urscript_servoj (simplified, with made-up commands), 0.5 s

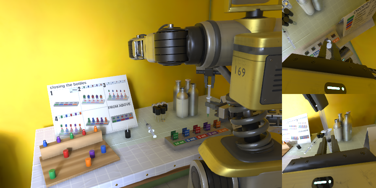R joints -4 35 -56 115 -83 -33 101, 380 -45 914, 89 45 -2, 45 -89 0, 15. L joints 83 15 -89 113 -115 85 -110, 385 -41 1006, 31 -17 -94, -47 -88 0, 16. Torso joints 474. Base. Camera -532 367 1293, 94 -9 -31, -11 -99 -4
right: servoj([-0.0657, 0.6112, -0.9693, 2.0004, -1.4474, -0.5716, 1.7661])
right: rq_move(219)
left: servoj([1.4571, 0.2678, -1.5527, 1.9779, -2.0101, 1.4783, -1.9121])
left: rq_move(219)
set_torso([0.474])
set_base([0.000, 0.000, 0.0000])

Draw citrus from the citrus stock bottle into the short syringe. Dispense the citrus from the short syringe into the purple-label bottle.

right: servoj([-0.0647, 0.6115, -0.9691, 2.0036, -1.4601, -0.5729, 1.7725])
right: rq_move(255)
left: servoj([1.4417, 0.2660, -1.5722, 1.9689, -2.0252, 1.4675, -1.9139])
left: rq_move(235)
set_base([0.000, 0.000, 0.0004])
